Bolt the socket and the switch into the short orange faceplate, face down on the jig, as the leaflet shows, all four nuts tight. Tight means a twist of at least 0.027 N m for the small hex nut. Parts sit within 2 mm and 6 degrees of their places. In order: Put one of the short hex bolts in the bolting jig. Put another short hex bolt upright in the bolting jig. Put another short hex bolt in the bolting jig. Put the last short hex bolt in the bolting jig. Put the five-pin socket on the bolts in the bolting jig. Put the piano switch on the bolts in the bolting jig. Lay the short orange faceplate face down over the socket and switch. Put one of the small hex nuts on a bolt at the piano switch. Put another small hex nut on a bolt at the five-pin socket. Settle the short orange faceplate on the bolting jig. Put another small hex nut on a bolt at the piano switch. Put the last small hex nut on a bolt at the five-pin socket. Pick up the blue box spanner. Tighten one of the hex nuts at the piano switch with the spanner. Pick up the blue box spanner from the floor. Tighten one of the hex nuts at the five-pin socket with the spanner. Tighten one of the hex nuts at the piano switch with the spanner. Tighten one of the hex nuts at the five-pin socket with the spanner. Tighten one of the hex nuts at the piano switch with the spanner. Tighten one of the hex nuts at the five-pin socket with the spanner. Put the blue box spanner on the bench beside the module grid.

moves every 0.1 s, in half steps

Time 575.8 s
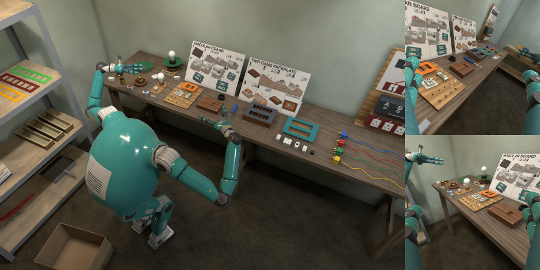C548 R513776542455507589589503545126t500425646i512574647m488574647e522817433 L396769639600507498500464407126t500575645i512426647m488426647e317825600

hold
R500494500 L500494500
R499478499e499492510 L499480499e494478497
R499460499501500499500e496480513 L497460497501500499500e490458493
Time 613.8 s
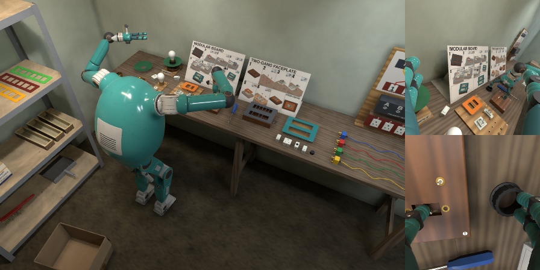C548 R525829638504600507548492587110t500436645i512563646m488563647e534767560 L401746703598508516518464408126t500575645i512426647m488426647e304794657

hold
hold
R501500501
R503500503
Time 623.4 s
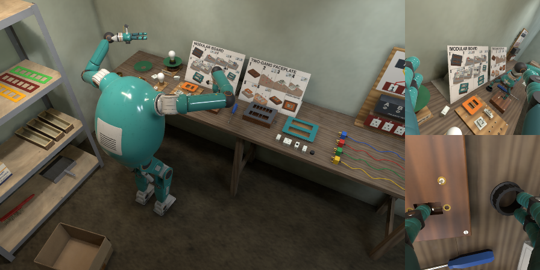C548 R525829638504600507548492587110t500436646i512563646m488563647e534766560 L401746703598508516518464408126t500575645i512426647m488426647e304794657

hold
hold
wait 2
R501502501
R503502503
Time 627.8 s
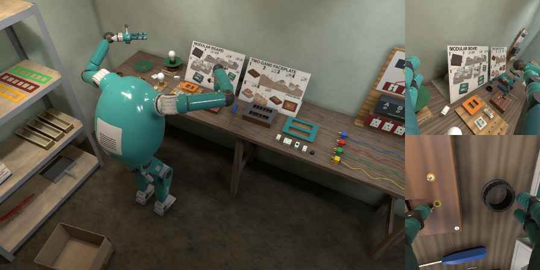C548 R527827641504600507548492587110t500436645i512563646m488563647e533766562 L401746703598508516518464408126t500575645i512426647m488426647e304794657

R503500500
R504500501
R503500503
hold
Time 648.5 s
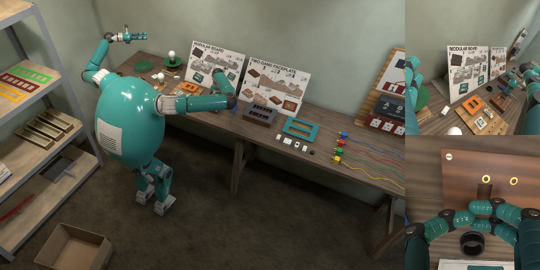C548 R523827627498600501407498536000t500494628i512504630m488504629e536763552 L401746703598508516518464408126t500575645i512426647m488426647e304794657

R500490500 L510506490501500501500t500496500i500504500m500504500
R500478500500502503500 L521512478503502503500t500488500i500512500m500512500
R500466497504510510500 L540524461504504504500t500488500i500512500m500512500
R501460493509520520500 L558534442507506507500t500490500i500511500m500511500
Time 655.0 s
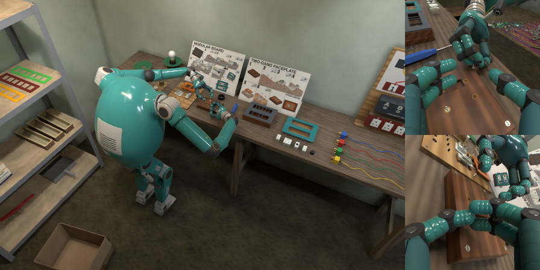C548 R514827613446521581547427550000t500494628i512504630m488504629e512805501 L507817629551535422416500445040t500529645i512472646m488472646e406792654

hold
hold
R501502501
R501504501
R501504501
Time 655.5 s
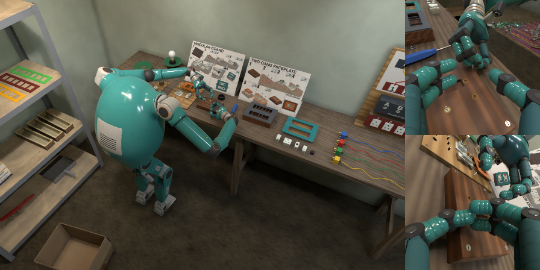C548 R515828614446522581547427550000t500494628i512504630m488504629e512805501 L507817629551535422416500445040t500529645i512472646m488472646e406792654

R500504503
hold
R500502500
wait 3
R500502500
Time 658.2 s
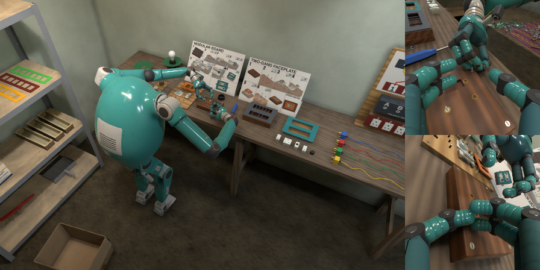C548 R515830614446522581547427550000t500494628i512505630m488505630e511806501 L507817629551535422416500445040t500529645i512472646m488472646e406792654

Rt500495501i500505501m500505501
Rm500504501
Rt500497501
Rt500497501
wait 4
Rt500499501
hold
hold
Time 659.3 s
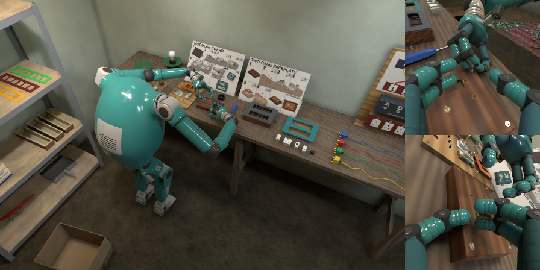C548 R515830614446522581547427550004t500489629i512510631m488509631e511806501 L507817629551535422416500445040t500529645i512472646m488472646e406792654

R501498499 L495490509t500509500i500491500m500491500
R503492497 L488476519t500517500i500483500m500483500
R506482494t500500501 L477456536t500524500i500476500m500476500
R505474491t500496500i500504500m500505500 L466438550500498500500t500525500i500473500m500473500
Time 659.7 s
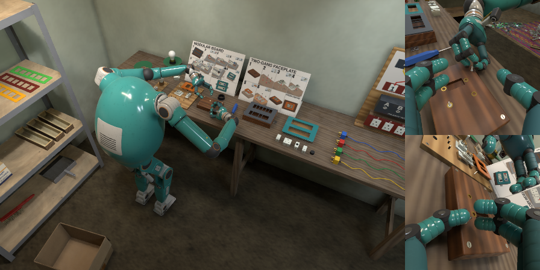C548 R515828613446522582547428550004t500488630i512510631m488509631e512805501 L505814632551535422416500445061t500540646i512462647m488462647e403791658

R504470493499500499500i500505500 L453428561500494503500t500527500i500474500m500474500
R503468494498498493500 L442426564500490506500t500521501i500477500m500477500e435472557
R501468496497494475500 L432430563502486507500t500513500
R501470499496488455500e534438493 L425434561503480508500t500506500
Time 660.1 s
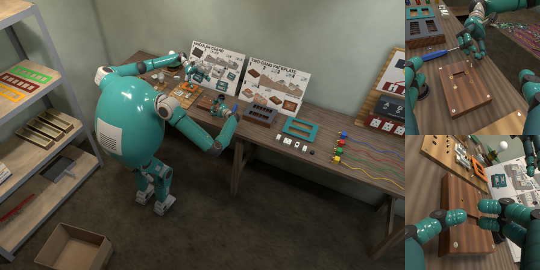C548 R516821612447528580540424552013t500485630i512514631m488514631e514799498 L492796647556538426421498439126t500572647i512428647m488428647e389785670

R500476500494482442500 L417446559502472510500t500504499
R499482499493476438500 L411448556502466510500t500502499
R497486500491472439500 L408454553500464508500
R499490501490470441500 L407456552497462506500e369468524
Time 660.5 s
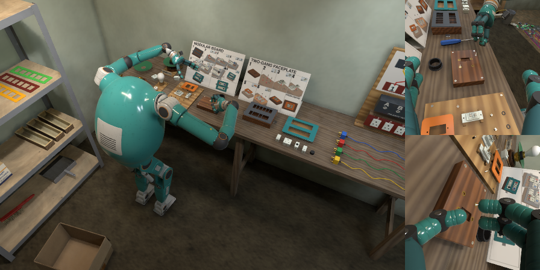C548 R516817611452554569494419559013t500484630i512514631m488514631e522784500 L474785659570543443439494421126t500575646i512426647m488426647e363781679

R499492501487466444500 L405460550496460504500
R499492501486462445500 L405458550494460500500
R497494503486458448500 L404458552491460497500
R499496501483456451500 L404460552490460496500
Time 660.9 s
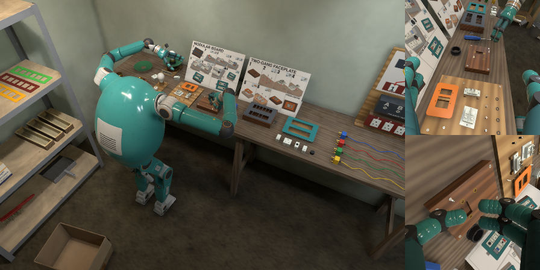C548 R516817611463578551446437557013t500484630i512514631m488514631e529770508 L453775671584542465466490406126t500575645i512426647m488426647e334773680

R499496501482456452500 L405460550488460492500
R497498503481454457500 L405460550487462488500
R497498503476450461500 L407460552487464485500e385458441
R497498503476450464500 L407462552485466483500e394452432
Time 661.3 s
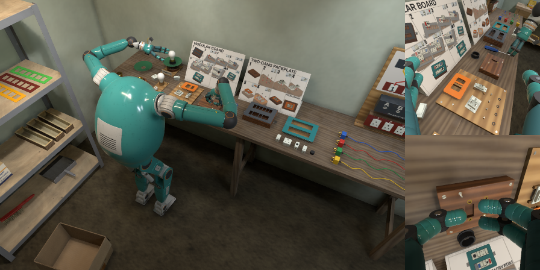C548 R516816611477594527413468538013t500484630i512514631m488514631e534767521 L432766682594533488494483402126t500575645i512426647m488426647e308765669

R497498503478456471500 L415466546485470483500e416460434
R497500503480462478500 L425470541487474482500
R497500503483468483500 L429472540488476480500
R497500503487476488500 L425470544485476478500e455544449
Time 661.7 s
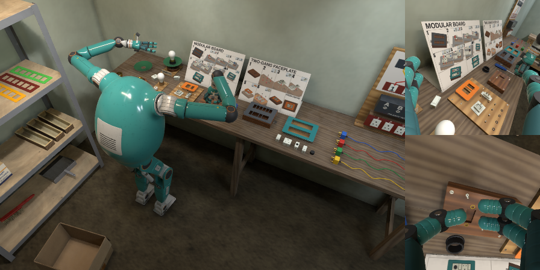C548 R516816611490599508401489512013t500484630i512514631m488514631e536769534 L415759692598520506511474404126t500575645i512426647m488426647e292760655

R499500501491484492500 L427470541485478478500e462554453
L446480531491484483500e477542467
L471488516496492490500e491524483
L490496507e496512493
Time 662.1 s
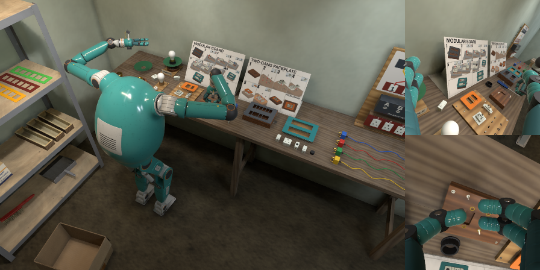C548 R515816611493600503400493506013t500484630i512514631m488514631e536769537 L403754698598508516518465408126t500575645i512426647m488426647e286769648

L497498503e499502499
hold
hold
hold
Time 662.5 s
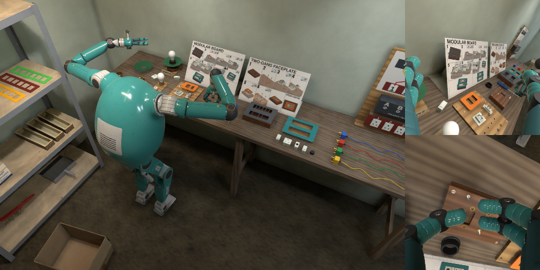C548 R515816611493600503400493506013t500484630i512514631m488514631e536770537 L403753698598508516518464408126t500575645i512426647m488426647e286769648

hold
Rt500495504i500505504m500505504
Rt500480514i500520514m500521514
Rt500460518i500542518m500543518
Rt500453512i500550511m500550511
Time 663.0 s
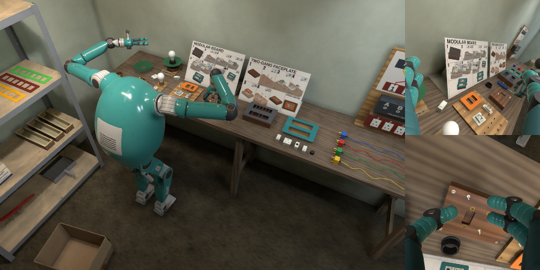C548 R515816611493600503400493506050t500466643i512533645m488534645e536770537 L403753698598508516518464408126t500575645i512426647m488426647e286769648

Rt500459503i500536503m500536503
Ri500519498m500520498
Rt500489497i500510498m500510498
hold
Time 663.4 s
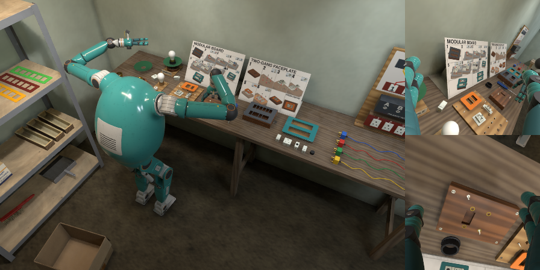C548 R515816611493600503400493506126t500426646i512570648m488571648e536770537 L403753698598508516518464408126t500575645i512426647m488426647e286769648

Rt500502499i500499499m500500499
R500502500t500510500i500489500m500490500 L504500501
R501504501t500512500i500489500m500489500 L511500503
R503512500t500511499i500489499m500490499 L523500505
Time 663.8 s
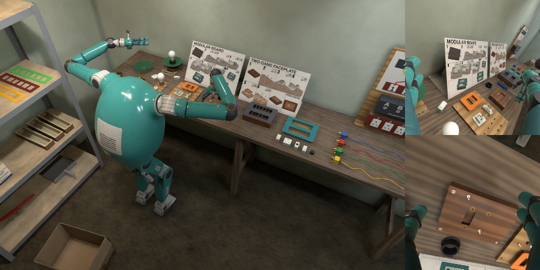C548 R515817611493600503400493506118t500432646i512565647m488567647e536770537 L404754699598508516518464408126t500575645i512426647m488426647e287769648

R503518500t500508499i500490499m500490499 L536502506
R501520499t500506500i500489500m500490500 L543500507
R501520499t500505500i500488500m500488500 L544500509
R503516500t500506500i500488500m500488500 L544500509
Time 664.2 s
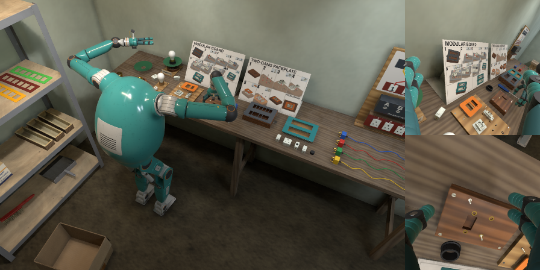C548 R516821611493600503400493506092t500443645i512551647m488553647e536771537 L412754701598508516518464408126t500575645i512426647m488426647e291765655

R501510501t500507500i500488500m500489500 L543500507
R500506500t500508500i500488500m500488500 L531500505
Rt500509500i500488500m500488500 L518500504
Rt500509500i500488500m500488500 L509500503
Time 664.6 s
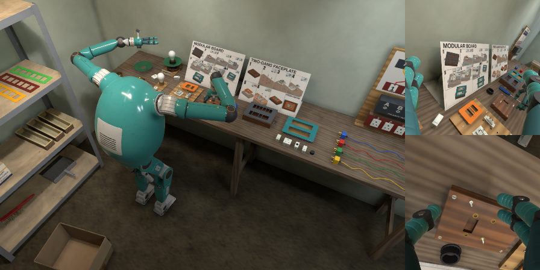C548 R516822611493600503400493506069t500451645i512537647m488539647e535772537 L419754702598508517518464408126t500575645i512426647m488426647e296762659

Rt500509500i500488500m500488500 L503500500
Rt500509500i500488500m500488500
Rt500512500i500488500m500487500
Rt500512500i500488500m500487500
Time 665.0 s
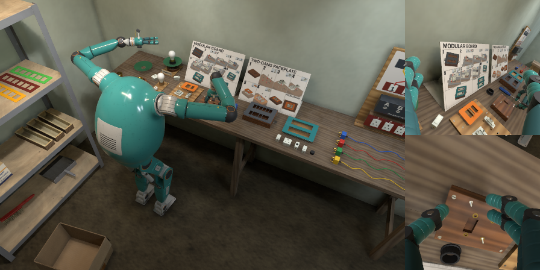C548 R516822611493600503400493506044t500463646i512523647m488525647e535772537 L420754702598508517518464408126t500575645i512426647m488426647e296761660

Rt500512500i500495500m500494500
Rt500512500i500495500m500494500
Rt500512500
Rt500503500i500498500m500498500
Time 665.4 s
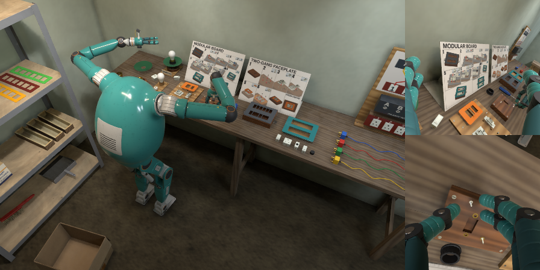C548 R516822611493600503400493506022t500478646i512516647m488516647e535772537 L420754702598508517518464408126t500575645i512426647m488426647e296761660

Rt500507498i500493498m500492498
Rt500504500i500499500m500499500
Rt500508498i500495498m500495498
Rt500514495i500491496m500490496
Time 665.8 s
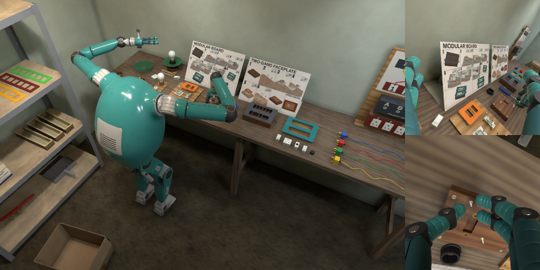C548 R516822611493600503400493506012t500484645i512512646m488512646e535772537 L420754702598508517518464408126t500575645i512426647m488426647e296761660

Rt500501500i500500499m500500499
Rt500497502i500505502m500505502
hold
hold
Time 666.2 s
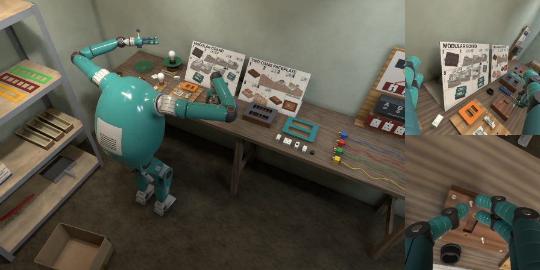C548 R516822611493600503400493506010t500486645i512513646m488513646e535772537 L420754702598508517518464408126t500575645i512426647m488426647e296761660

hold
hold
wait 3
R500510500t500501500i500499500m500499500
R500520500t500502499i500498499m500498499
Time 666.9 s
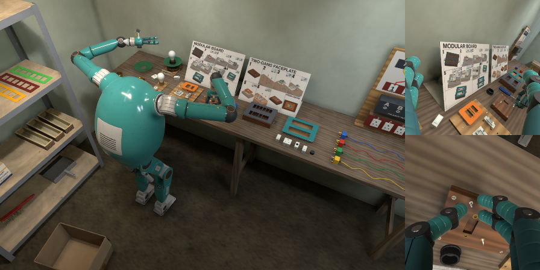C548 R516824611493600503400493506012t500485645i512514647m488514647e535772537 L420754702598508517518464408126t500575645i512426647m488426647e296761660

R500524500t500503500i500497500m500497500
R500520500t500502499i500498499m500498499
R500518500t500501500i500499500
R500518500m500499500
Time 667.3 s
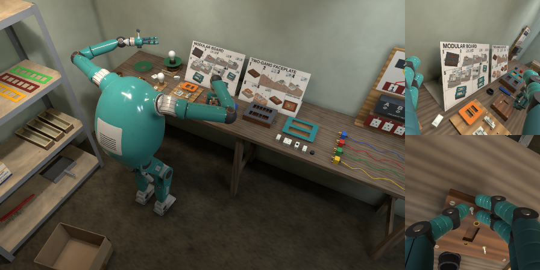C548 R516828611493600503400493506007t500487645i512512646m488512646e535775536 L420754702598508517518464408126t500575645i512426647m488426647e296761660

R500512500t500501500i500499500m500499500
hold
hold
R499502501
R499498501
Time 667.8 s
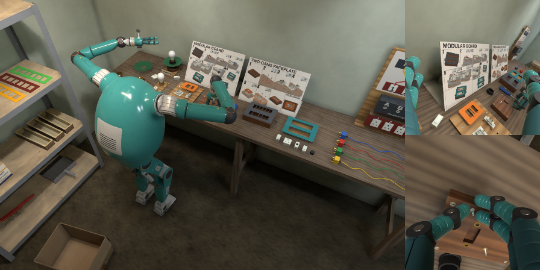C548 R516829611493600503400493506005t500489644i512511646m488511646e535775536 L420754702598508517518464408126t500575645i512426647m488426647e296761660

hold
Rm500499500
hold
Rt500498501i500501501m500501501
Rt500501500i500499500m500499500
Rt500501500i500499500
Rt500500501i500499500m500499500
Rm500501500
Ri500501500m500501500
Rt500499500
R501502499
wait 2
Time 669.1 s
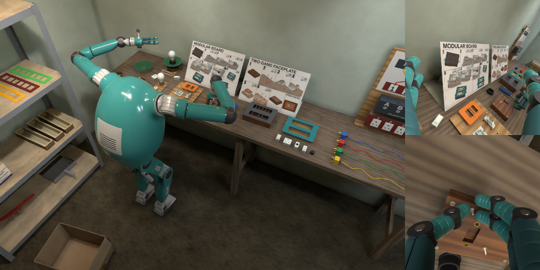C548 R516828611493600503400493506006t500489645i512511646m488511646e535775536 L420754702598508517518464408126t500575645i512426647m488426647e296761660

Rt500503500i500497500m500496500
Rt500504500i500496500
Ri500496500m500495500
Rt500504500i500496500m500495500
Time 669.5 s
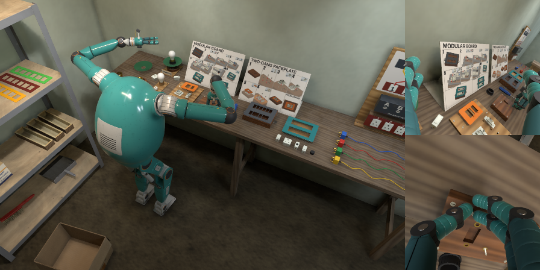C548 R516828611493600503400493506000t500492645i512508646m488507647e535775536 L420754702598508517518464408126t500575645i512426647m488426647e296761660

Rt500500501i500499500m500499500
Rt500501499m500499499
Rt500502499i500499500m500498499
hold
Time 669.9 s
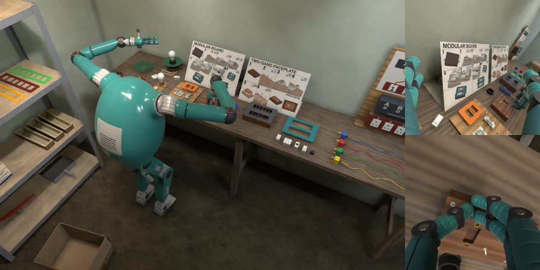C548 R516829611493600503400493506000t500493645i512507646m488506646e535775536 L420754702598508517518464408126t500575645i512426647m488426647e296761660

hold
R500496500
R500490500
R500480500
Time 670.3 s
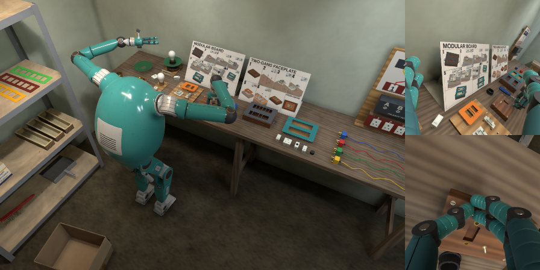C548 R516827611493600503400493506000t500493645i512506646m488506647e535774536 L420754702598508517518464408126t500575645i512426647m488426647e296761660

R500472500
R500466500
R499466501
R499480501
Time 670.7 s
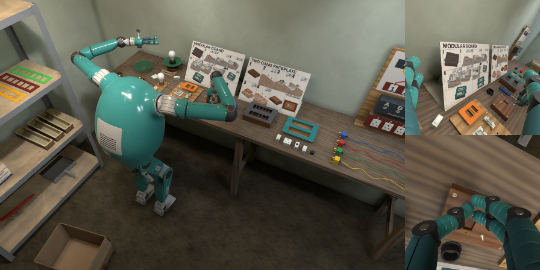C548 R516820611493600504400493506000t500493645i512506646m488506647e536771537 L420754702598508517518464408126t500575645i512426647m488426647e296761660

R500494500499500501500
hold
hold
R502500510500504500500
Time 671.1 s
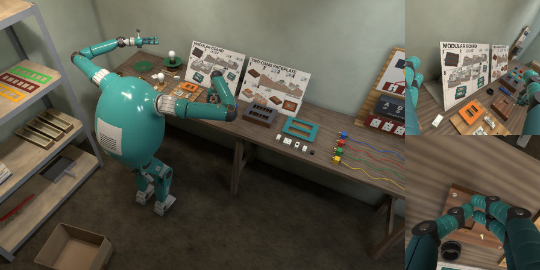C548 R516820611492600503401492506000t500493645i512506646m488506647e536771537 L420754702598508517518464408126t500575645i512426647m488426647e296761660

R505498524500512500500
R510502545500524500500
R513508562500534500500
R516516568500538500500
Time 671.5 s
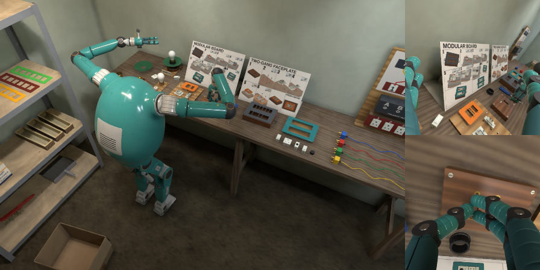C548 R518821622493600504404492526000t500493645i512506646m488506647e535774546 L420754702598508517518464408126t500575645i512426647m488426647e296761660

R513522562501536499500
R508526538501522499500
R503524514501508499500
R501516501
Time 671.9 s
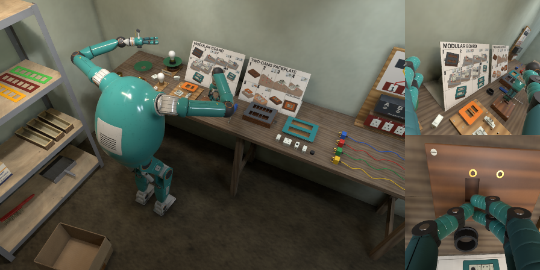C548 R520826629494600505408493539000t500493645i512506646m488506647e533778553 L420754702598508517518464408126t500575645i512426647m488426647e296761660

hold
hold
hold
R500504500
R500510500
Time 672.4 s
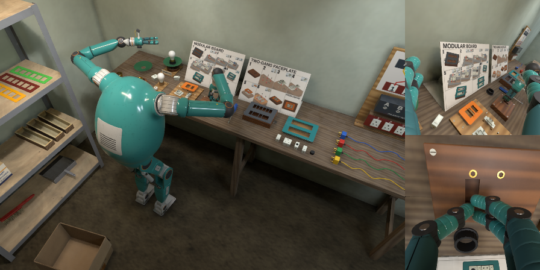C548 R520827629494600505408493539000t500493645i512506646m488506647e533779553 L420754702598508517518464408126t500575645i512426647m488426647e296761660

hold
R501504501
R501500501
hold
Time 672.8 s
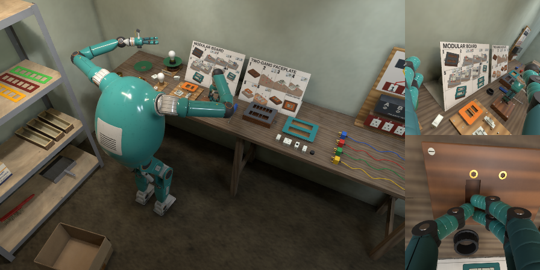C548 R520828629494600505408493539000t500493645i512506646m488506647e533779553 L420754702598508517518464408126t500575645i512426647m488426647e296761660

hold
R500502500
hold
R500504500
hold
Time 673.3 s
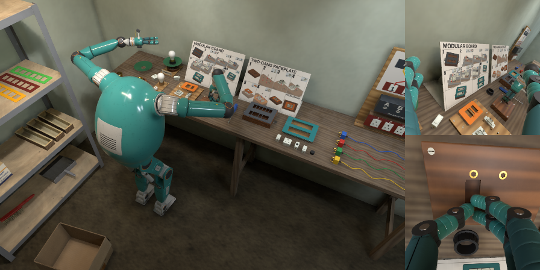C548 R520828629494600505408493539000t500493645i512506646m488506647e533780553 L420754702598508517518464408126t500575645i512426647m488426647e296761660

R500502500
hold
hold
R499502499
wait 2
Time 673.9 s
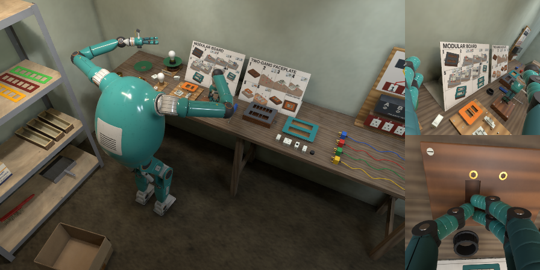C548 R520829629494600505408493539000t500493645i512506646m488506647e533780553 L420754702598508517518464408126t500575645i512426647m488426647e296761660

R501502499
hold
hold
Rm500497499
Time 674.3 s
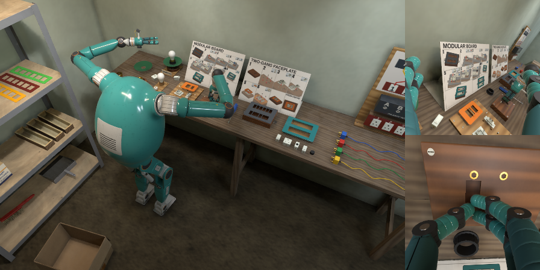C548 R520829629494600505408493539000t500494645i512506646m488506647e533780552 L420754702598508517518464408126t500575645i512426647m488426647e296761660

hold
hold
Rm500499500
Rt500499500i500501500m500501500
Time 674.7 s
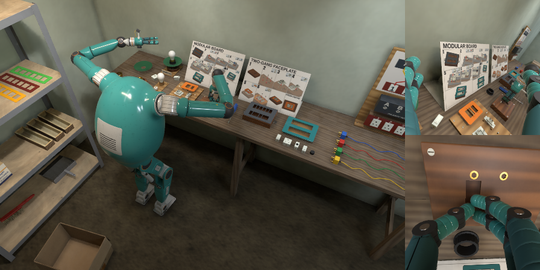C548 R520829629494600505408493539000t500494645i512506646m488507647e533780552 L420754702598508517518464408126t500575645i512426647m488426647e296761660

Rt500497500i500503500m500502500
Rt500496500i500504500m500504500
Rt500496500i500504500m500504500
Rt500496501
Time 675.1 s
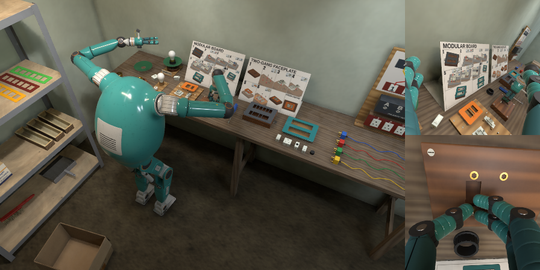C548 R520829629494600505408493539001t500492644i512510646m488510647e533780552 L420754702598508517518464408126t500575645i512426647m488426647e296761660

Rt500496501
Rt500496501
Rt500495501
hold
hold
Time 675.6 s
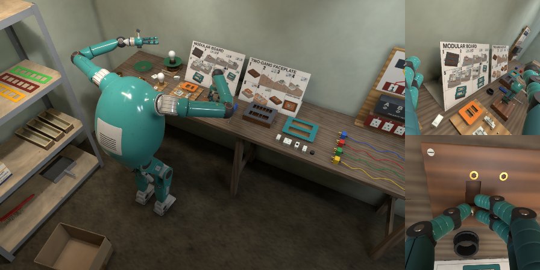C548 R520829629494600505408493539005t500489644i512510646m488511647e533780552 L420754702598508517518464408126t500575645i512426647m488426647e296761660

R500500500t500497502
R500496500
R500488500t500494502i500503500m500503500
R500478500
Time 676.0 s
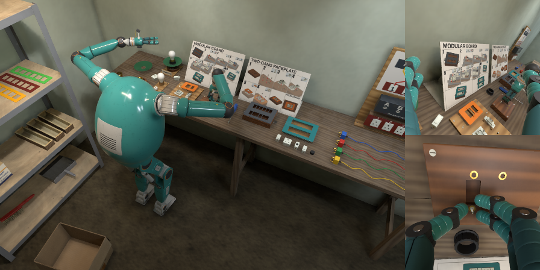C548 R520827629494600505408493539010t500485646i512512646m488512647e533779553 L420754702598508517518464408126t500575645i512426647m488426647e296761660

R500472500t500499500i500503500
R499482501
hold
hold
hold
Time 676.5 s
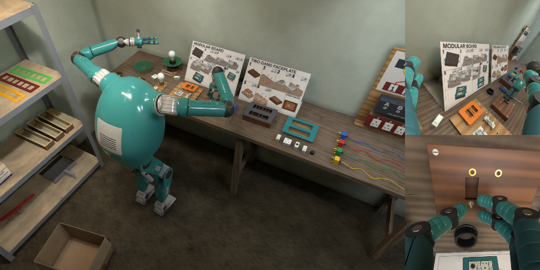C548 R520824629494600505408493539012t500485646i512514646m488514647e533778553 L420754702598508517518464408126t500575645i512426647m488426647e296761660

R492494506500502500500i500501500
R481488515504506498500
R457488534510512496500
R436490550515516493500
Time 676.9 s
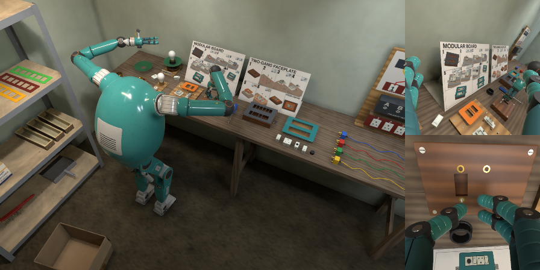C548 R517822631496600508409493542013t500485646i512514646m488514647e533778556 L420754702598508517518464408126t500575645i512426647m488426647e296761660

R421494560518520492500
R414494564520522494500
R413496566521522495500
R413496566520522497500
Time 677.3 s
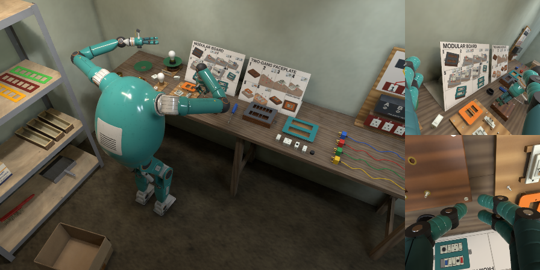C548 R498821647504597523417490555013t500485646i512515646m488514647e527783569 L420754702598508517518464408126t500575645i512426647m488426647e296761660

R413498566511522500500
R414500567504522504500
R414502570495522509500
R414504570488520513500
